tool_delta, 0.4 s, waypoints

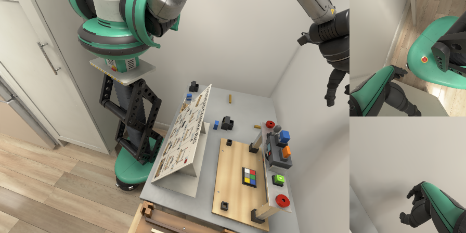R 487 283 350, 11 93 -34, 99 -11 4, 26, tips 15 19 124, 15 77 125, 6 44 74, -10 40 66, -22 39 59. L -385 967 970, -46 76 -45, -65 -64 -41, 96, tips 15 12 123, 21 -106 124, 4 -106 125, -13 -107 122, -28 -104 102. Base. Camera 1484, 2 72 70, 100 -3 0

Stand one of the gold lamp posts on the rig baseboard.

R546538488484494468496t500503499i500492499m500500499r500500500l500500500 L500499500t500500500i500500500m500500500 B500500500
